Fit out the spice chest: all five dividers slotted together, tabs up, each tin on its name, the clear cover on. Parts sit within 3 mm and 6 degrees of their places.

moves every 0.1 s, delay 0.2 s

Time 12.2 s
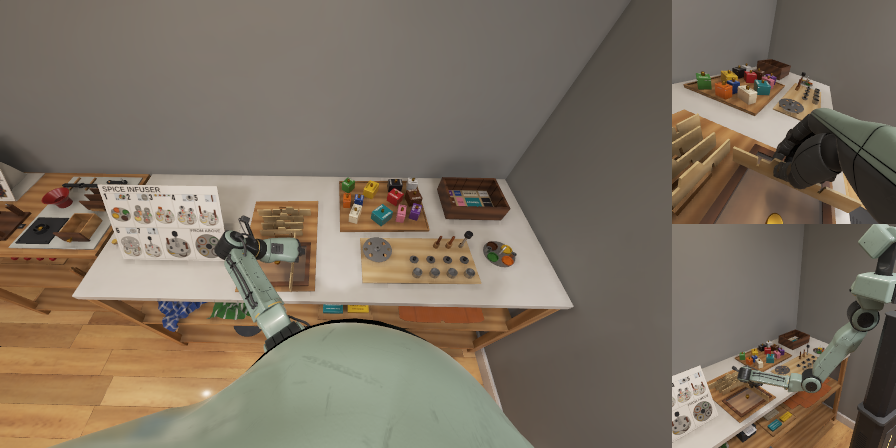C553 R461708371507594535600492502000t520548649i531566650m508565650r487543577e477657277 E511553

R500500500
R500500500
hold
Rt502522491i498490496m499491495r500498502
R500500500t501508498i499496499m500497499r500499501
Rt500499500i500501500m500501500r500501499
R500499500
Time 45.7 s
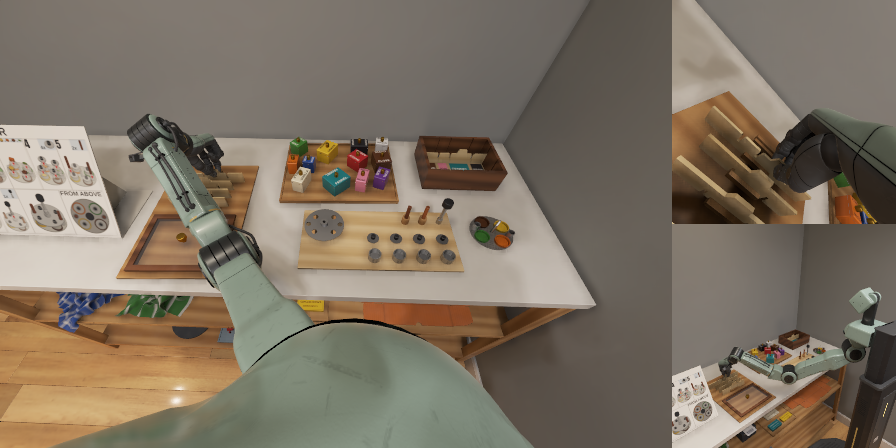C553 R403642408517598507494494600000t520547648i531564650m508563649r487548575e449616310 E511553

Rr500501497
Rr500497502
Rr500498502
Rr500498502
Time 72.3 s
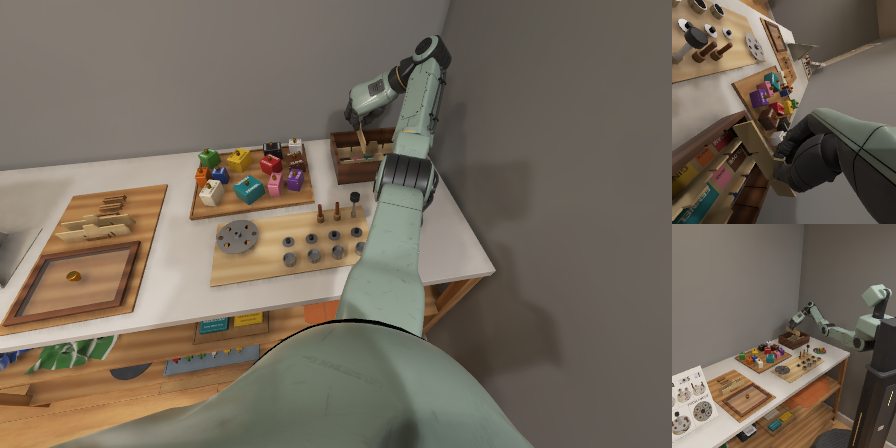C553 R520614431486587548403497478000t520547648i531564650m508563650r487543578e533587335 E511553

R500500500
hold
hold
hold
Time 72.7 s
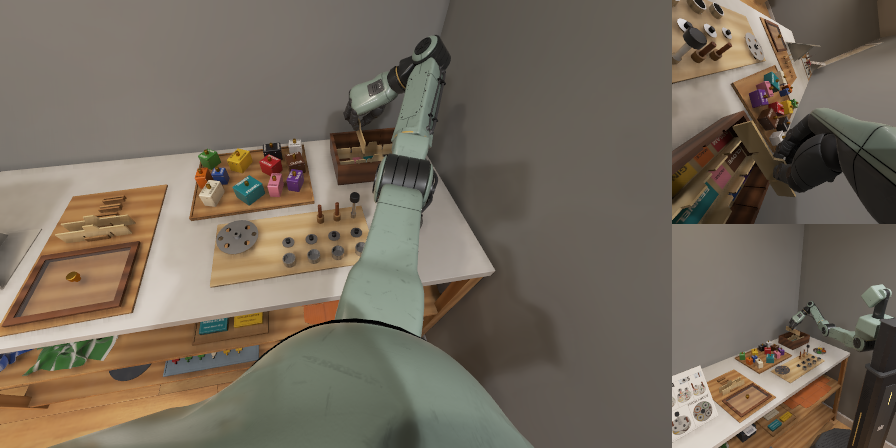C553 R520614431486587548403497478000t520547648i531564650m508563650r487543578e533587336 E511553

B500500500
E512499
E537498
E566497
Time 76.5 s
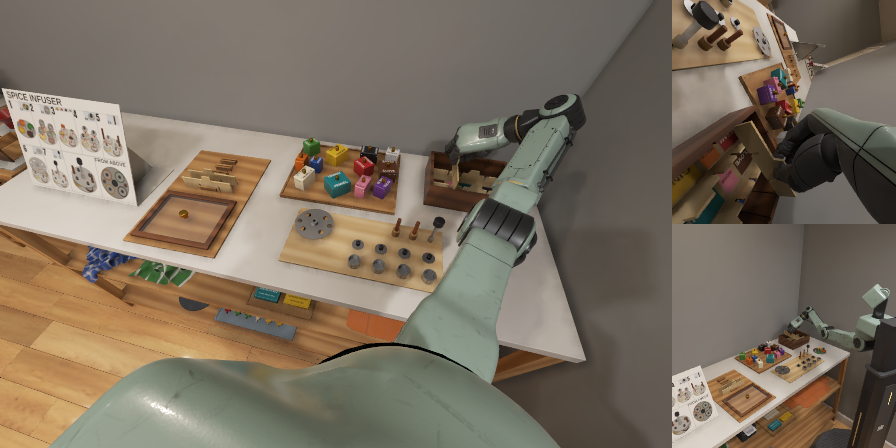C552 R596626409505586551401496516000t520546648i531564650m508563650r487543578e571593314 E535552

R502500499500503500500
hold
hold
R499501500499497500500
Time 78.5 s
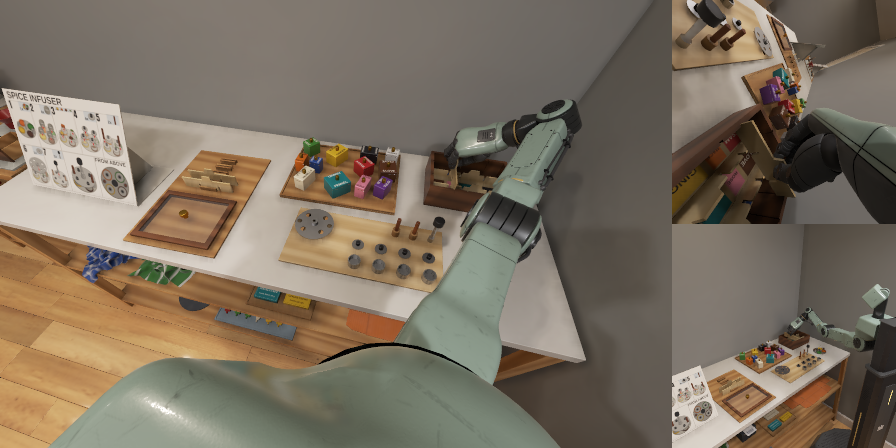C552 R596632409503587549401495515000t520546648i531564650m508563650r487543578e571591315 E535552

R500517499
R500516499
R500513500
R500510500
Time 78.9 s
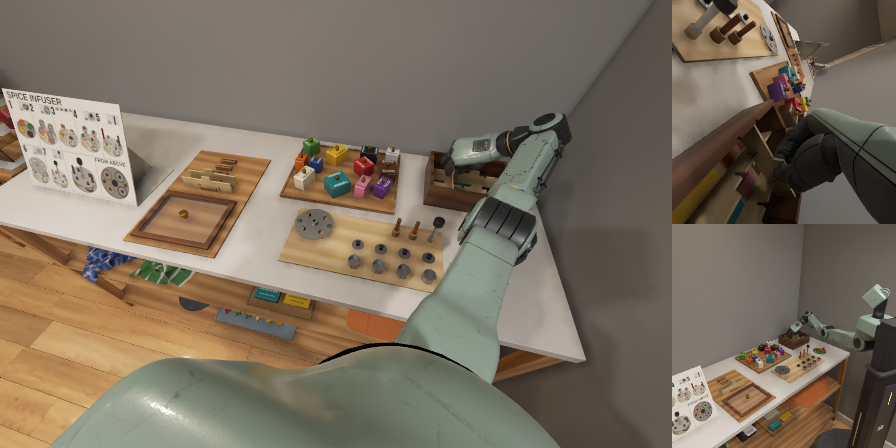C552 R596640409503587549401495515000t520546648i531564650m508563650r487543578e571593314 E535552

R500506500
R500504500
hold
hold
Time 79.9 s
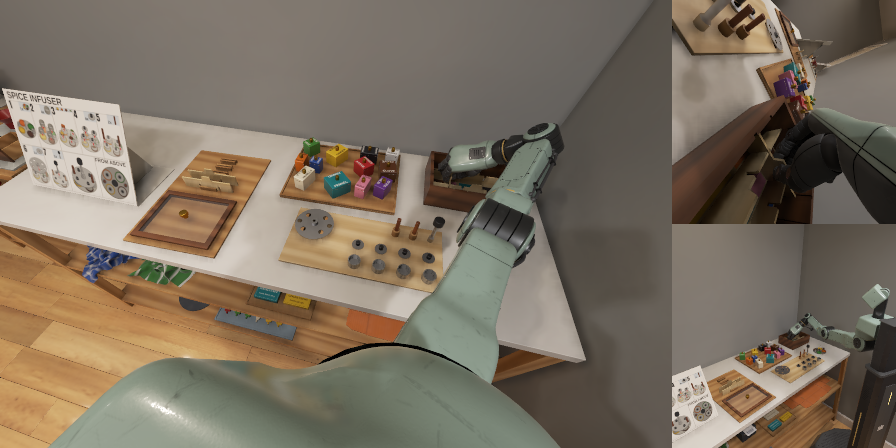C552 R596643409503587549401495515002t520544649i531566650m508565650r487542577e571593314 E535552

R500480500t500498500i500503500m500503500
R499469500500501500500t500493500i500507500m500509500r500502501
R492461501500502500500r500504502
R483458503499504500500t500496500m500505500r500504502
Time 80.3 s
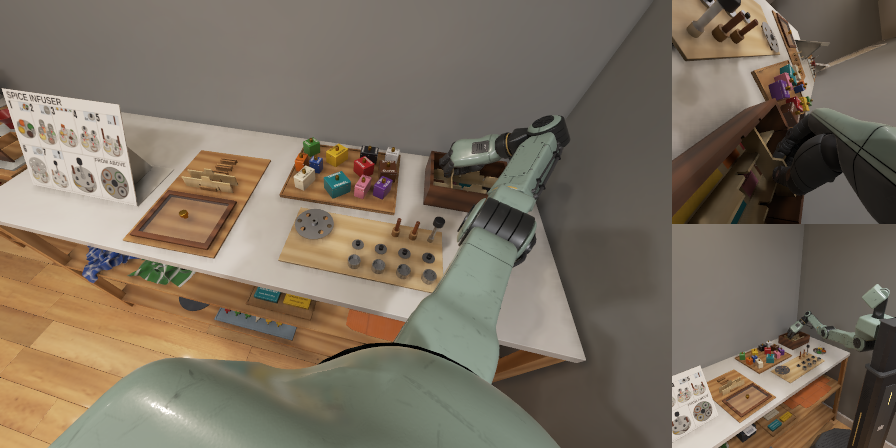C552 R596634409504587549401495516008t520542648i531569650m508568650r487543578e571593314 E535552

R471471506497505501500t500500501r500503501
R461489508497506501500t500501500i499500500
R456499509497507501500r500501500
R449501510496508502500
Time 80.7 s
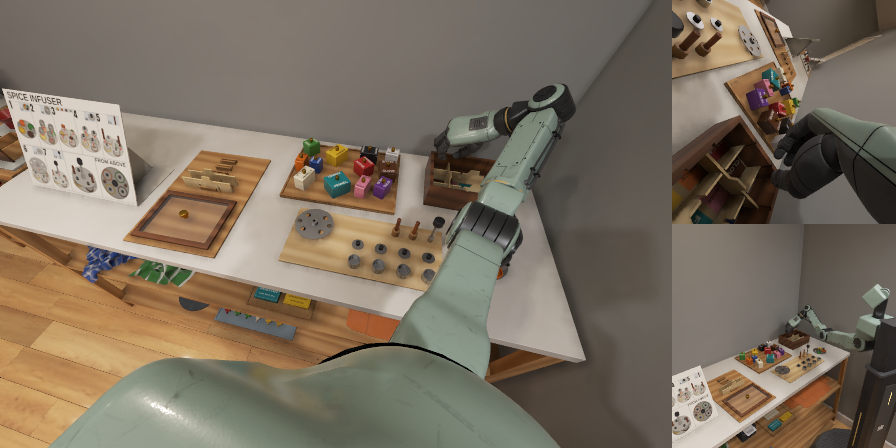C552 R584622411507588546403495524016t520538649i531573650m508573650r487547579e564600317 E535552

R442501511496510502500
R439501512496511502500
R439500513495512503500
R440500513495513503500
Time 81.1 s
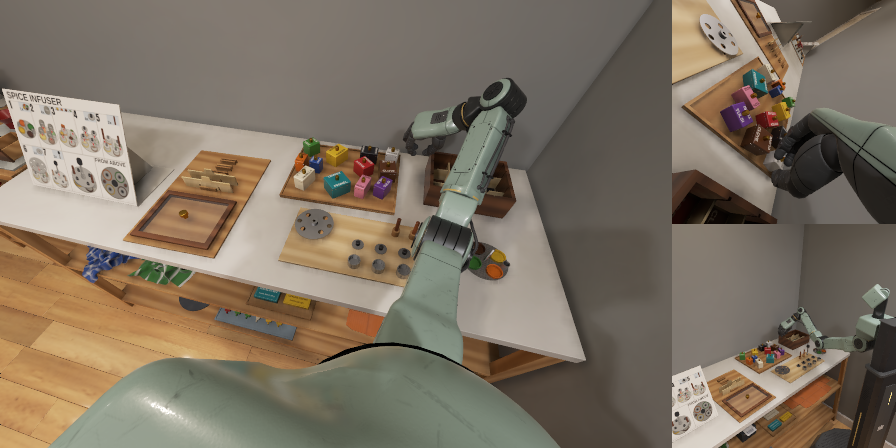C552 R560622416511591539408495538015t520539648i530573650m508573650r487548579e550612319 E535552

R440501511495513503500
R440500510495513504500
R440500510495514504500
R440500509496515505500
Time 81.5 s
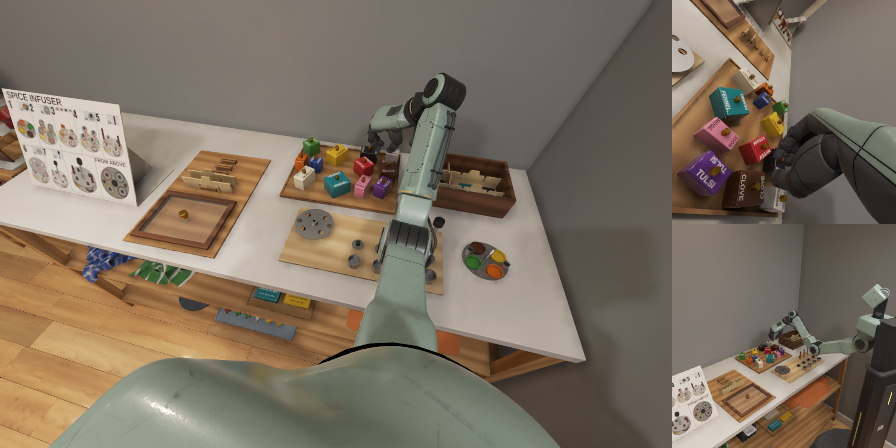C552 R530622421514595527420495559015t520539648i530573650m508573650r487548579e533617323 E535552

R440500508496515505500
R440501506496515505500
R440500505496515506500
R440500503496515506500
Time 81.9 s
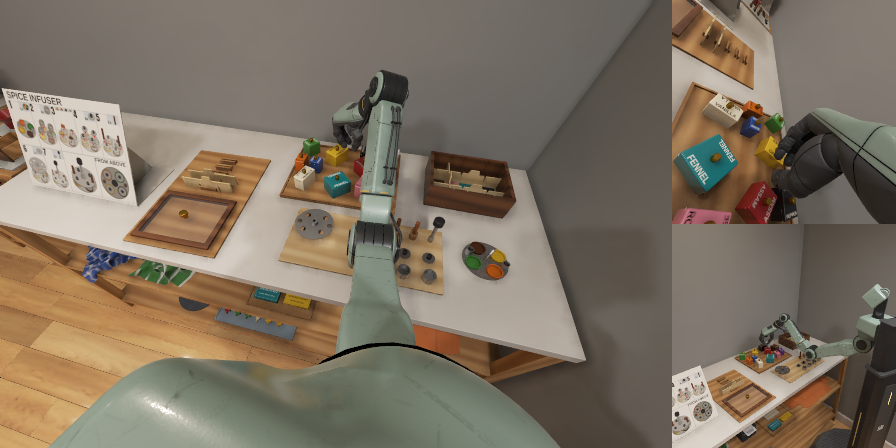C552 R503623424512598518436494577015t520539648i530573650m508574650r487548579e517619325 E535552

R440500502497516506500
R440500500497516506500
R440500499497515506500
R440500498498515506500
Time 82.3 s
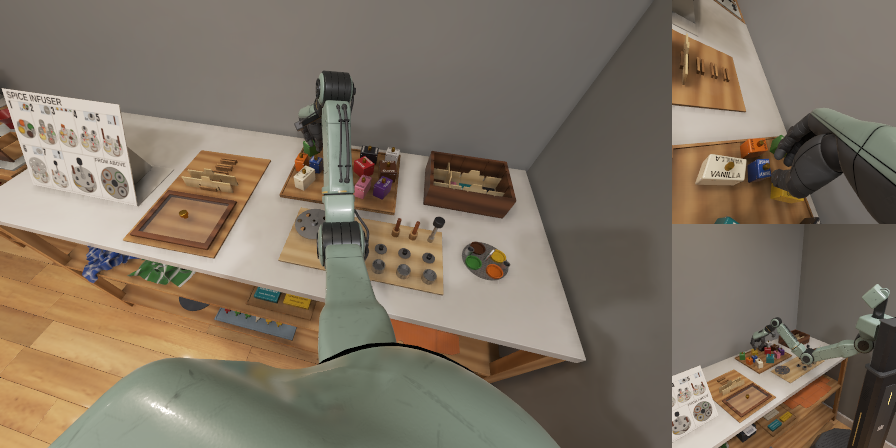C552 R479623425507599510455494589015t520539648i530573650m508574650r487548579e500618325 E535552

R441501496499515506500
R441501495499514507500
R441500494499514507500
R440500493500514506500
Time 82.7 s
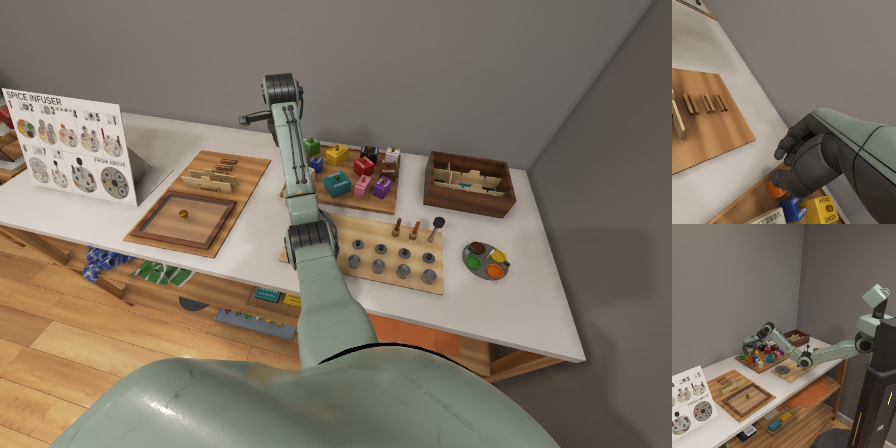C552 R449624423498600506479494598015t520539648i530573650m508574650r487548579e484617323 E535552

R440500492500513505500
R441501491500512505500
R441500492501511505500
R441501492501510505500
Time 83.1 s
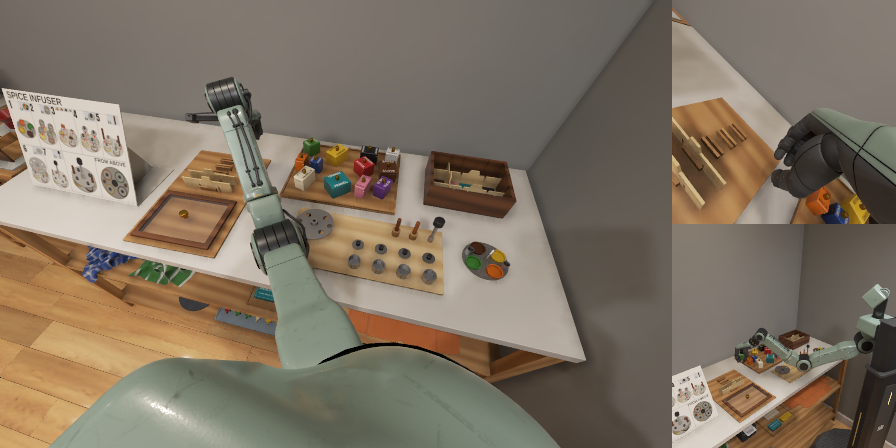C552 R426624420492599506497493600015t520539648i530573650m508574650r487548579e468612319 E535552

R442503492501509505500
R451513493501508504500
R464523495501507503500
R481527497501505502500
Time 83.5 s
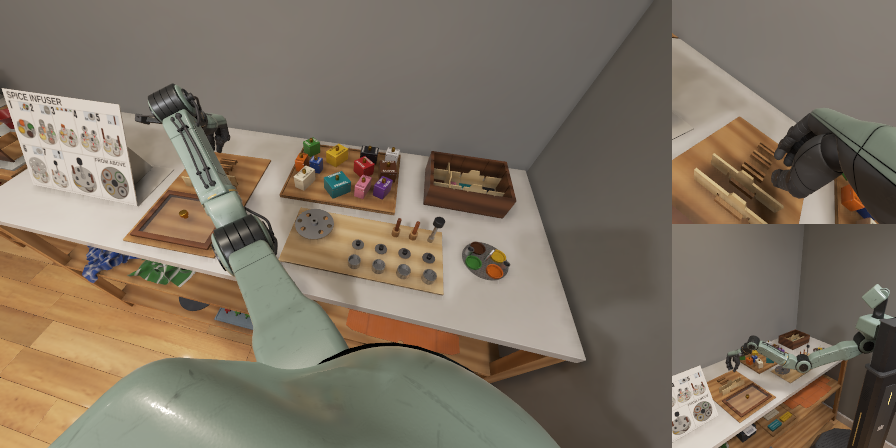C552 R399628416486599509514493599015t520539648i530573650m508573650r487548579e455605316 E535552

R495524499501502502500
R501515500
hold
hold
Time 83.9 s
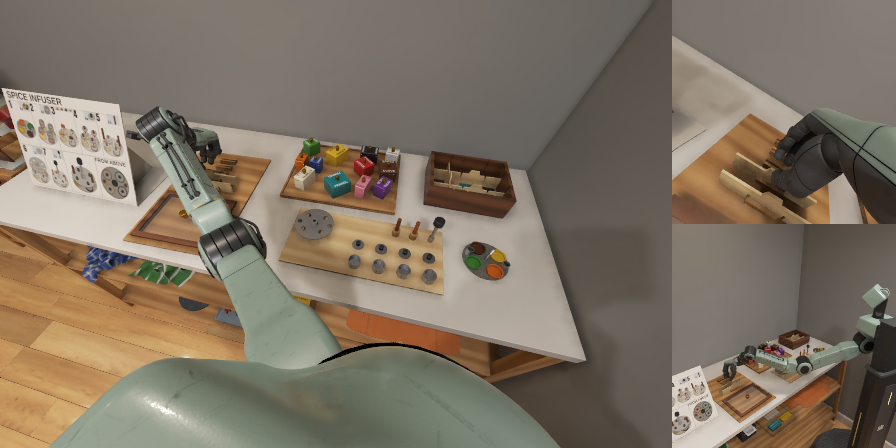C552 R395636416485598511517492598015t520539648i530573650m508574650r487548579e453607313 E535552

R501508499500501500500t500501500i500498500m500498500
R502515499t500504500i500495500m500494500
R502515499
R501510500t500504501i500495500m500494500
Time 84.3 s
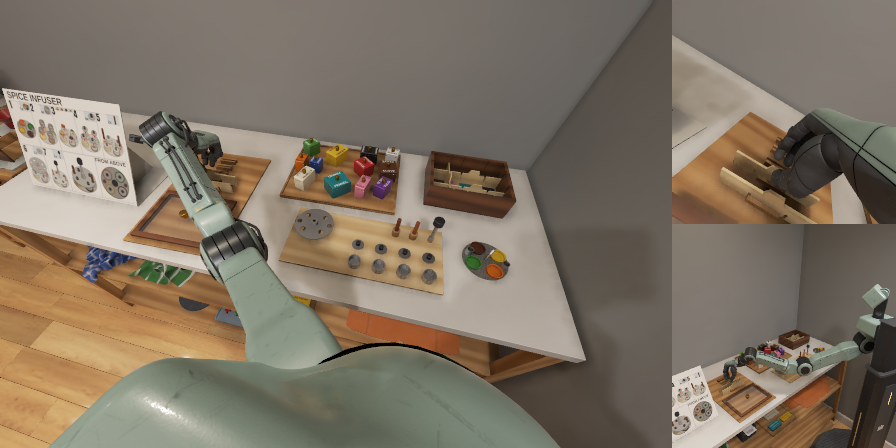C552 R396639416485598511518492598012t520540648i530571650m508571650r487548579e453608312 E535552

Rt500504500i500495500m500494500
Rt500504500i500495500m500494500
R500500500t500506500i500495500
Rt500507498i500497499m500497498
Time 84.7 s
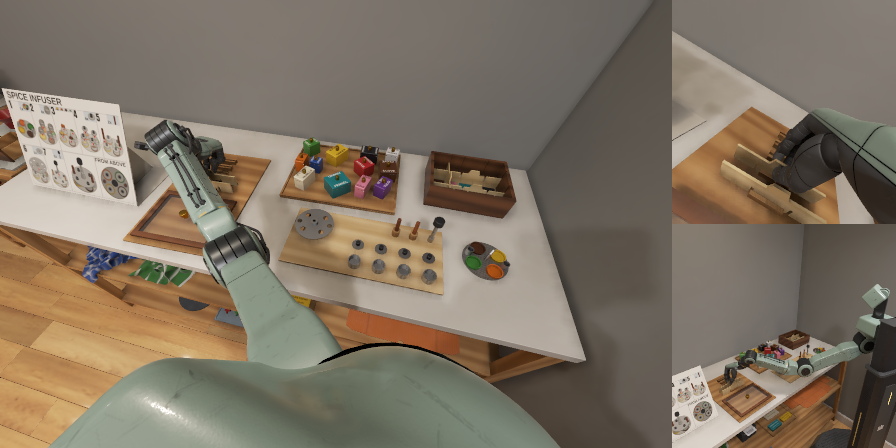C552 R396642416485598511518492598002t520544649i531565650m508564651r487548579e453610312 E535552

Rt501517493i498493496m499493495r500501497
Rt503526488i497489494m499488492r500500496
Rt503527488i497487494m499487493
Rr500500497
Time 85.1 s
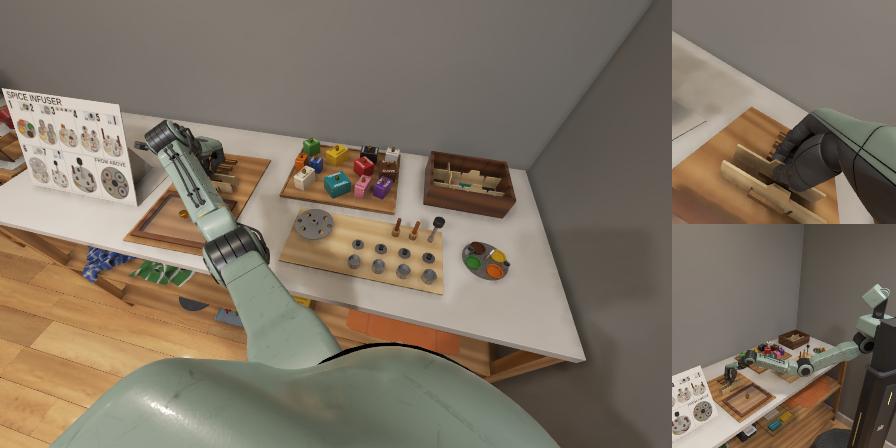C552 R396642416485598511518492598000t520546648i530564650m508563650r487548577e453610312 E535552

Rr500500497
Rm497487493r500500497
Rr500497501
hold
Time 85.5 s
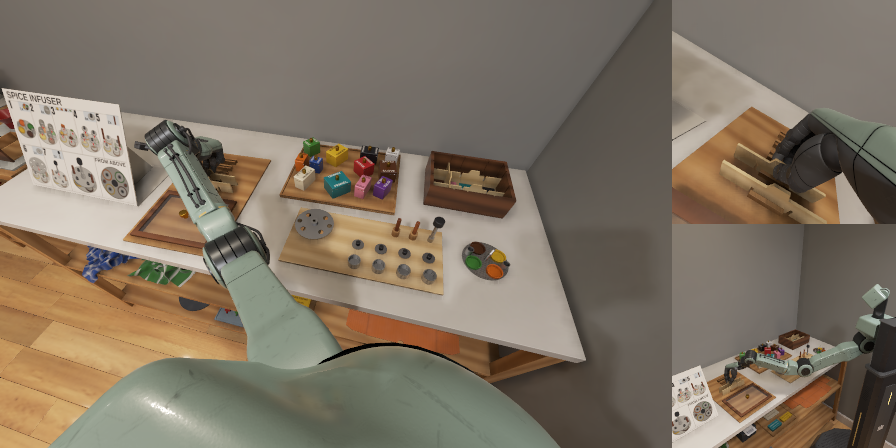C552 R396642416485598511518492598000t520547648i531564650m509563650r487548573e453610312 E535552

hold
Rr500498502
Rr500498502
Rr500498502
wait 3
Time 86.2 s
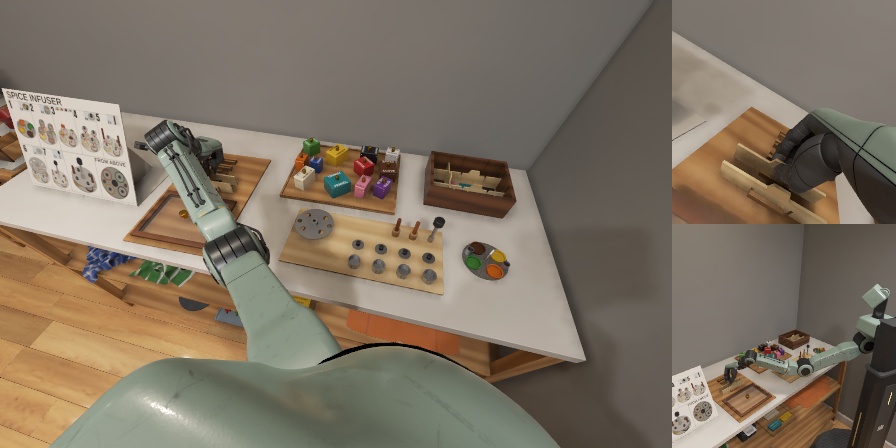C552 R396642416485598511518492598000t520547648i531564650m508563650r487543577e453610312 E535552

hold
R500484500
R500467500
R500451499
R503444499
R517449501499503500500
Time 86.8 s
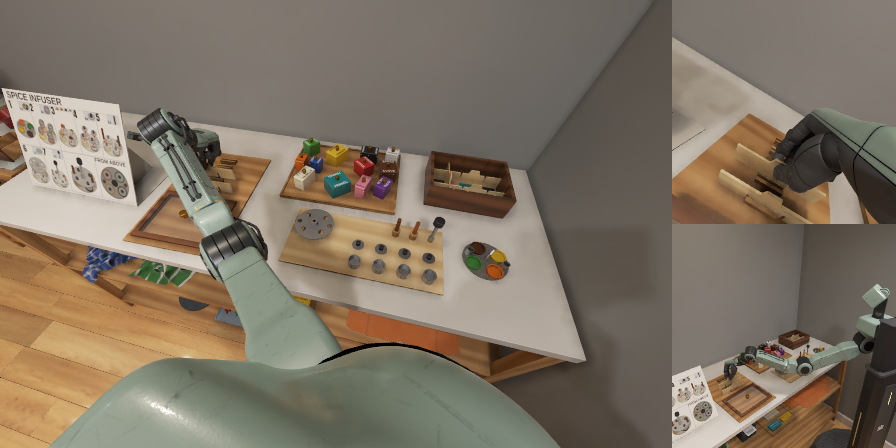C552 R396630416485598511518492598000t520547648i531564650m508563650r487543577e452605314 E535552

R535462503499506500500
R550480505500508500500
R559495505500509500500
R563502505499510500500
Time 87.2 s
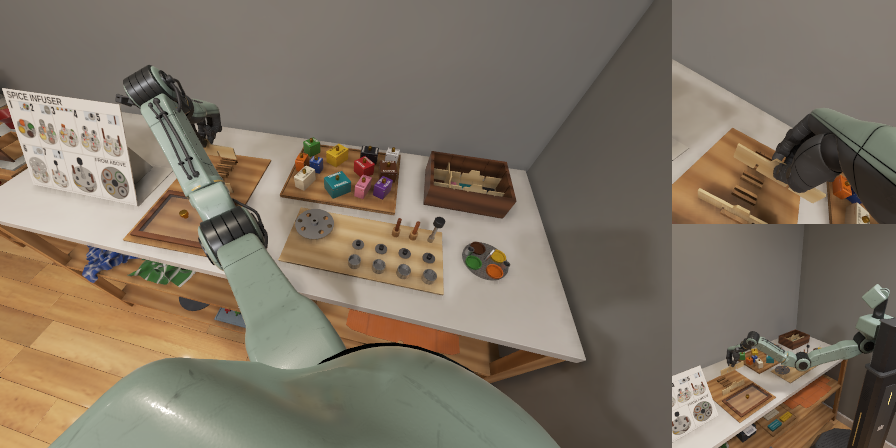C552 R413612417485598513527492596000t520547648i531564650m508563650r487543577e456602317 E535552

R563502505499511499500
R563502505499511499500
R563501505499512499500
R563502505500513500500
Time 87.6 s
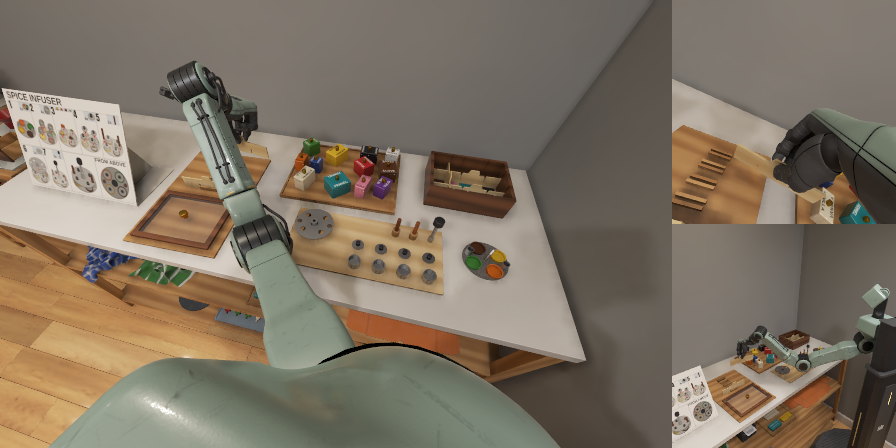C552 R440613419487598514542493590000t520547648i531564650m508563650r487543577e467611320 E535552

R563501505500513500500
R563501504499514499500
R562500503499514499500
R562501502500515499500
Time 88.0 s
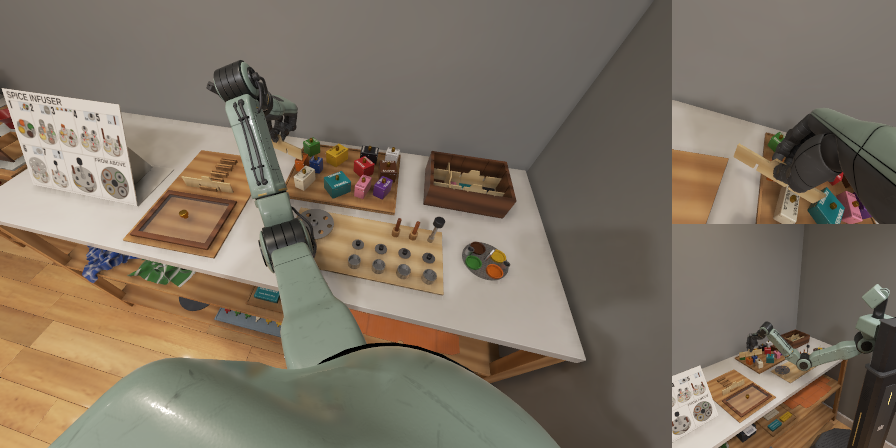C552 R465613421490598516558493581000t520547648i531564650m508563650r487543577e478615322 E535552

R562501501500515499500
R562501500500515499500
R562500499500515500500
R562500498500515500500
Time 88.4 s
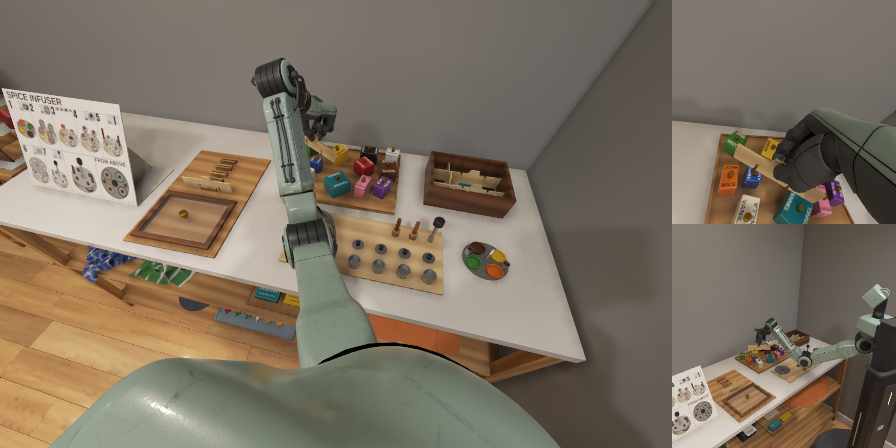C552 R492613421494598518574493566000t520547648i531564650m508563650r487543577e490617325 E535552

R561500497500515499500
R561500495499515499500
R561500494499515499500
R561500494500515500500
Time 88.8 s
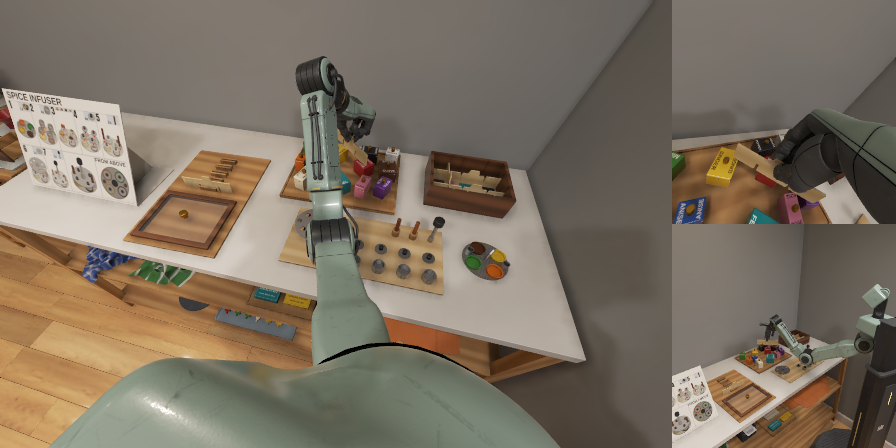C552 R520613420498598518588493548000t520547648i531564650m508563650r487543577e502616326 E535552

R561500493500515500500
R561500492500515499500
R561500491500514499500
R561500490500514499500
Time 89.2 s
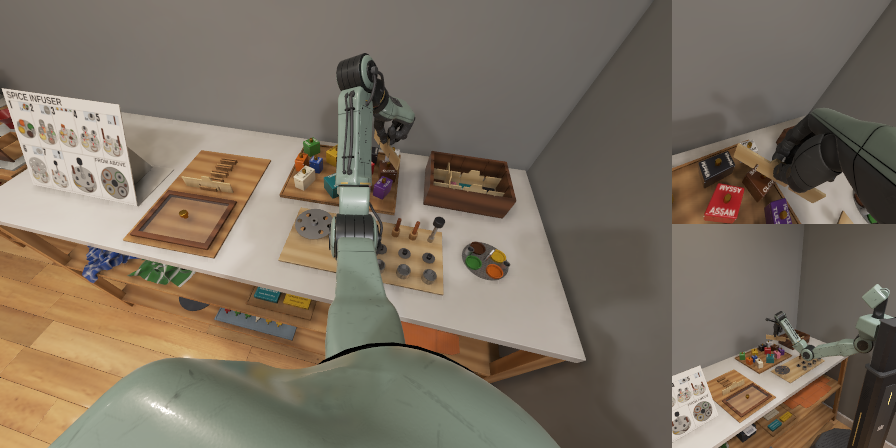C552 R547614417502598518596493526000t520547648i531564650m508563650r487543577e514614328 E535552

R561500489500513499500
R560500489500513500500
R560500488500512500500
R560500488500511499500
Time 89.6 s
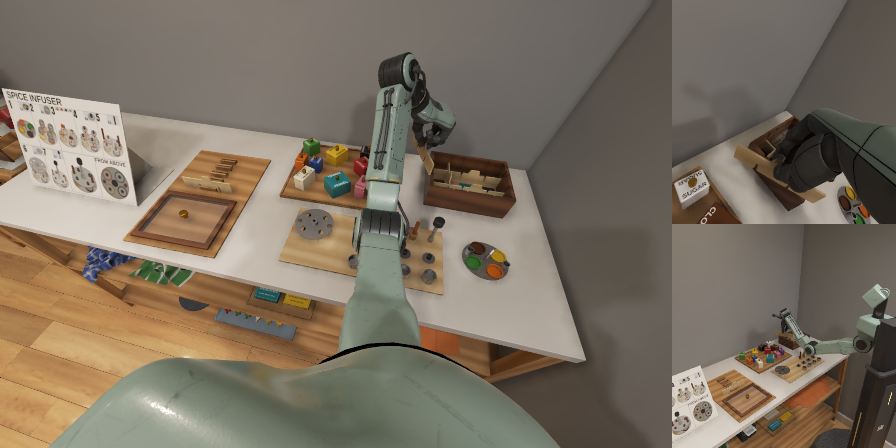C552 R578614412506598517600493504000t520547648i531564650m508563650r487543577e527611328 E535552

R560501488500511499500
R560500488501510499500
R560500488501509499500
R557502489500508499500
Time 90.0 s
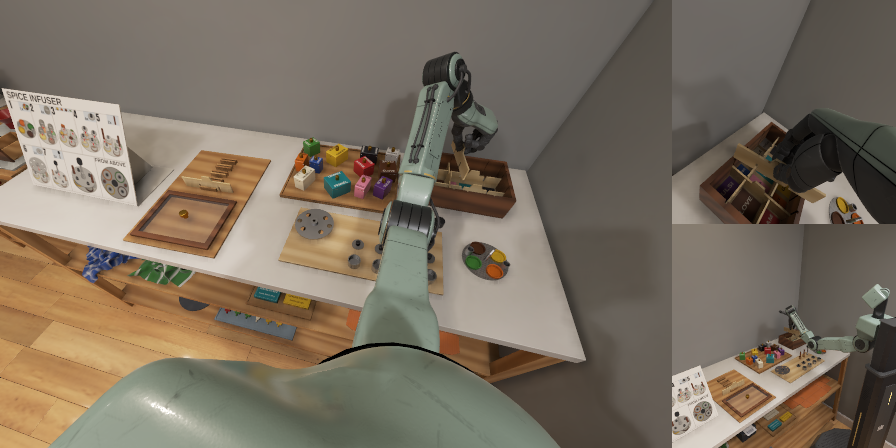C552 R602614407509598516599493489000t520547648i531564650m508563650r487543577e541604327 E535552

R550506491500507500500
R532514494
R514518497501502499500
R503513500
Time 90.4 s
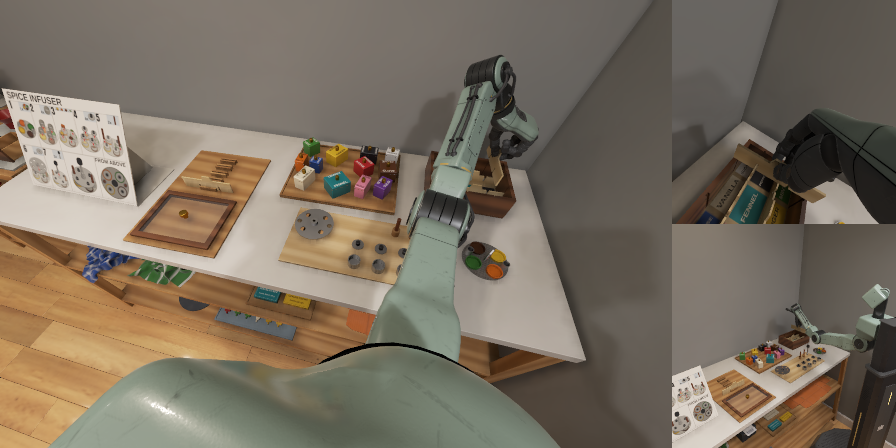C552 R623617403510598515598493480000t520547648i531564650m508563650r487543577e551597325 E535552

R500504501
hold
hold
R499503501497501500500
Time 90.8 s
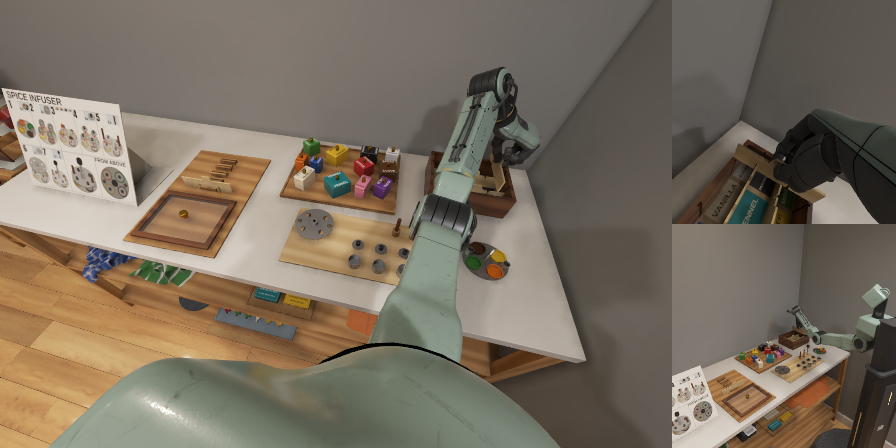C552 R624621402511598516597493479000t520547648i531564650m508563650r487543577e552599324 E535552

R498507501494501501500
R498507501
R499505500
R501502500500501500500
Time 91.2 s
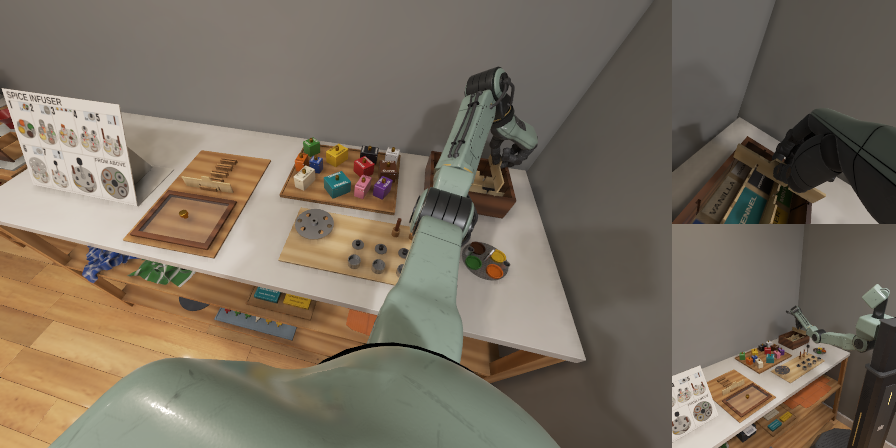C552 R624623402510599510597492478000t520547648i531564650m508563650r487543577e551596326 E535552

R502500500
R502500499500502500500
R502500498500502500500
R502500498
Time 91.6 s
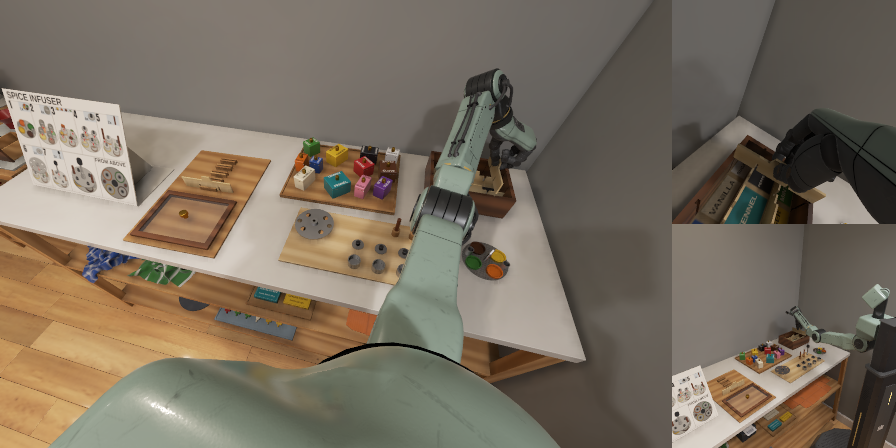C552 R624624402510599510597492476000t520547648i531564650m508563650r487543577e551595326 E535552

R501501498
R499503499501499499500
R498503500502497499500
R498502501502497500500
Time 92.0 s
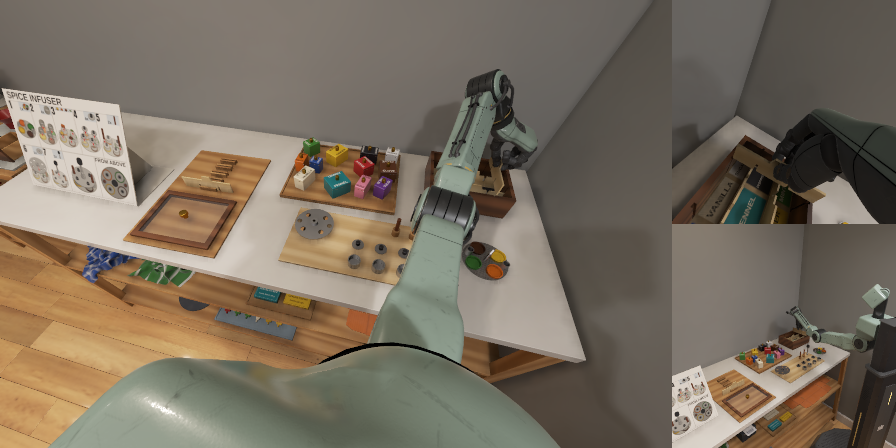C552 R625624402511599511597492476000t519547648i531564649m508563650r487543577e551597325 E535552

R499503502501499500500
R499502502501501500500
R498502503501503500500
R497502503500503500500
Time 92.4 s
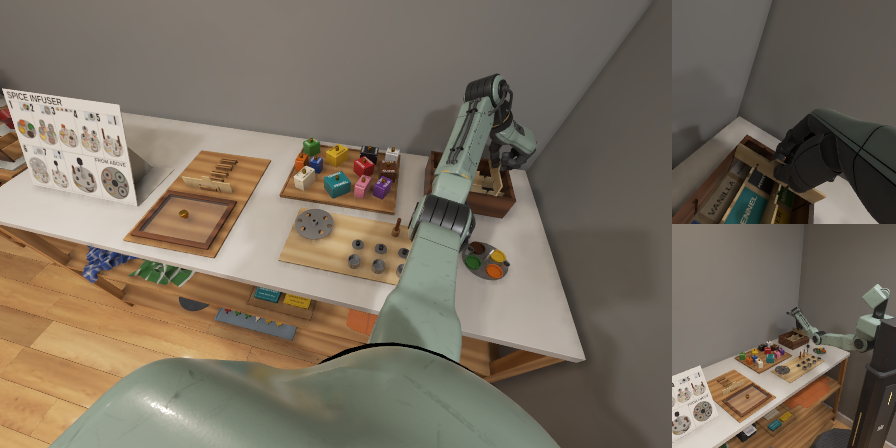C552 R624625402511598513597492477000t519547648i531564650m508563650r487543577e551600325 E535552

R497502503500503500500
hold
R500502501500499500500
R502502500500497500500
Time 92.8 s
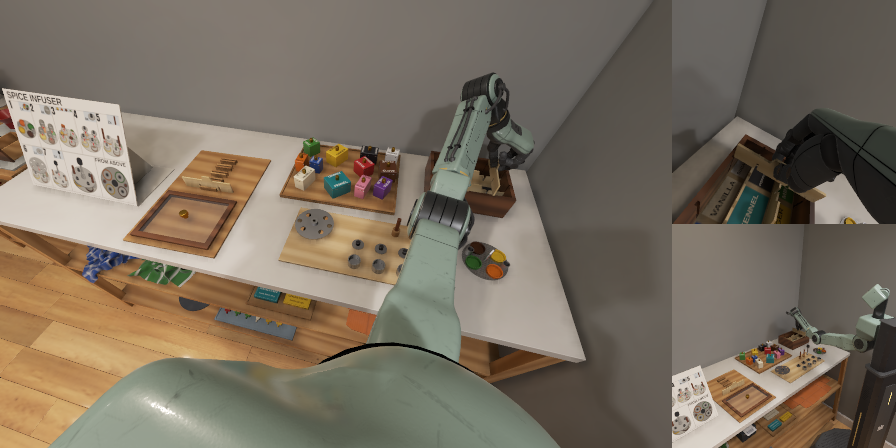C552 R623625403512598513596492474000t519547648i531564650m508563650r487543577e550598325 E535552

R503502500500496500500
R504502500500495500500
R503502500500495500500
R501501499501498500500
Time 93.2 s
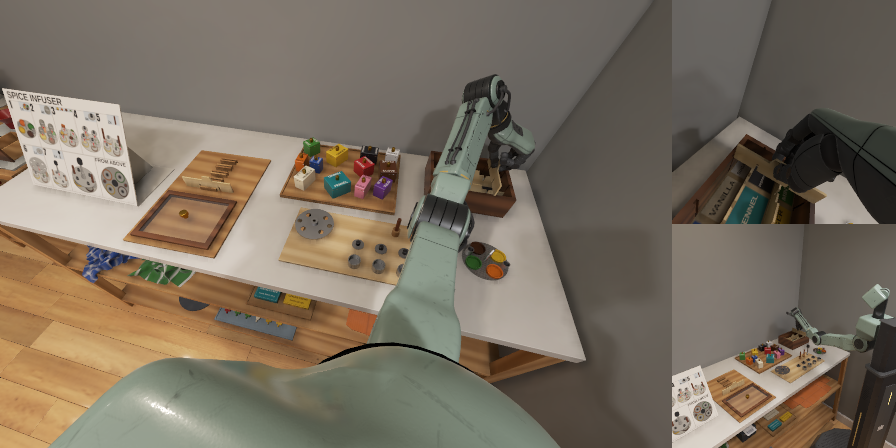C552 R624625402512598513597491479000t520547648i531564650m508563649r487543577e551601324 E535552

R500502499501501500500
R499503499501502500500
R498503499501502500500
R498502499500502500500
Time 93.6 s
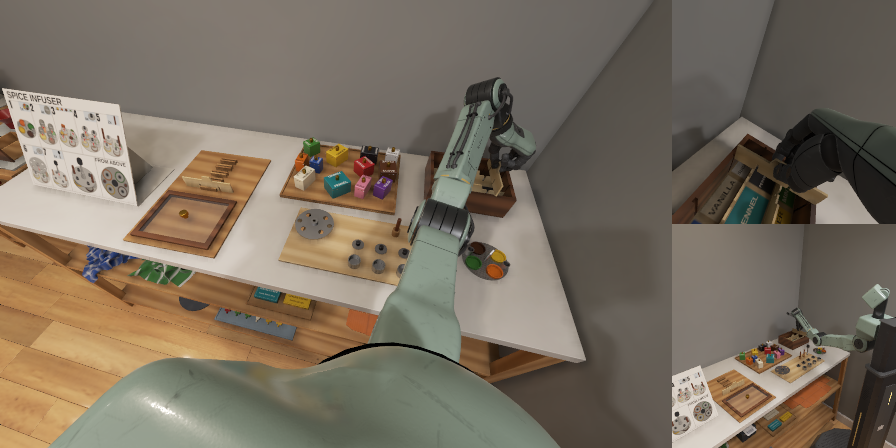C552 R624626402511598515597492479000t520547648i531564650m508563649r487543577e551602323 E535552

hold
hold
hold
R500497500
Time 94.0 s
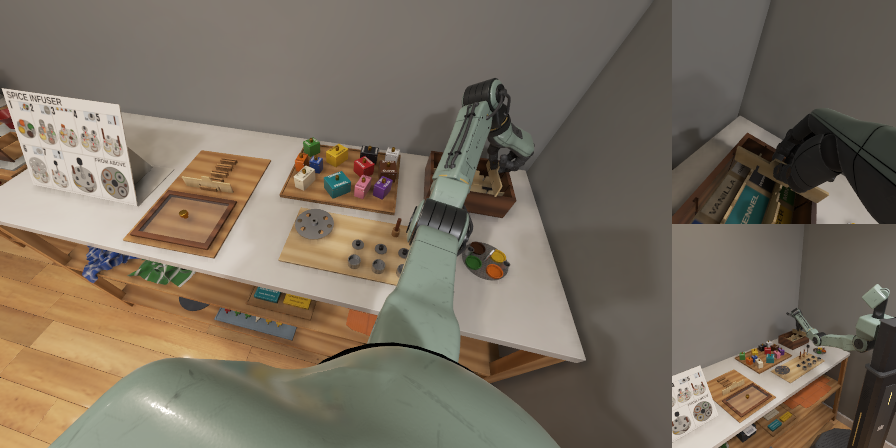C552 R624626402512598514597492478000t520547648i531564650m508563649r487543577e551602324 E535552

R500493500
R500490500
R500490500
R500492500
R500493500
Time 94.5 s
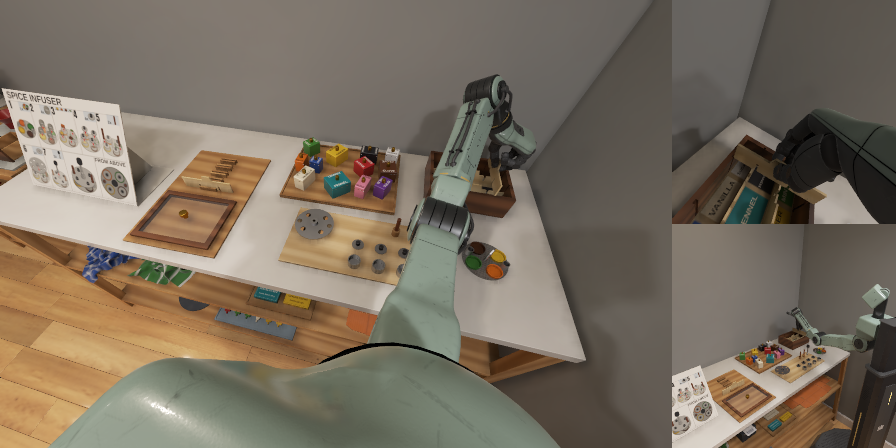C552 R624623402512598514597492478000t520547648i531564650m508563650r487543577e551600324 E535552

R500494501501499500500
R500495502
R500499502
R500501501
